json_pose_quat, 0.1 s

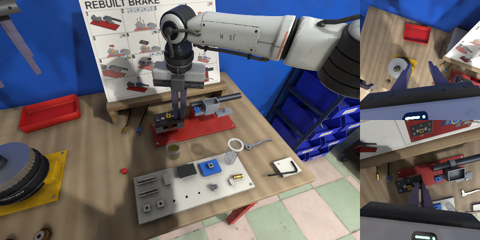R 523 2 97, 0 0 -100, -10 -100 0, 8. L 455 341 287, 18 18 -97, 70 -71 0, 58. Base. Head 0 48. Camera 148 0 481, 67 0 -74, 0 -100 0
{"right": {"position": [0.523, 0.002, 0.097], "rotation": [0.001, 0.999, -0.048, 0.000], "gripper": 0.008}, "left": {"position": [0.455, 0.341, 0.287], "rotation": [0.049, -0.917, -0.377, -0.121], "gripper": 0.058}, "base": [0.000, 0.000, 0.000], "head": [0.000, 0.836]}

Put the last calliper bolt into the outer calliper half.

{"right": {"position": [0.523, 0.002, 0.096], "rotation": [0.001, 0.960, -0.280, 0.000], "gripper": 0.000}, "left": {"position": [0.455, 0.341, 0.286]}, "head": [-0.001, 0.836]}
